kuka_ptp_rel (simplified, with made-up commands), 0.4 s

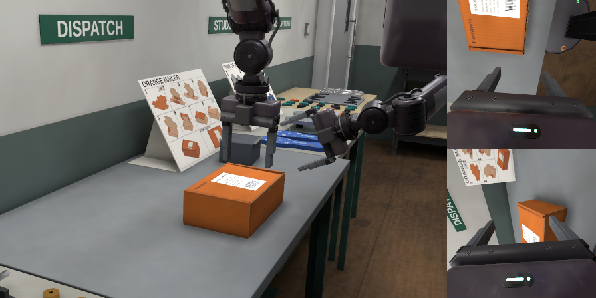R joints -25 37 -60 122 64 -17 -81, 338 -132 156, 89 -1 -45, -45 0 -89, 110. L joints 100 36 -122 120 -63 -6 80, 363 135 187, 1 -1 -100, -100 1 -1, 81. Torso joints 889. Base. Camera 21 1068 477, 38 -89 -27, -92 -40 4

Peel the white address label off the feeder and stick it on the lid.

R: PTP_REL {A1 -0.05, A2 -0.16, A3 -0.11, A4 -0.03, A5 0.13, A6 0.15, A7 -0.20}
L: PTP_REL {A1 0.01, A2 0.33, A3 -0.02, A4 0.10, A5 0.04, A6 0.23, A7 -0.31}
L: GRIP(110.0)
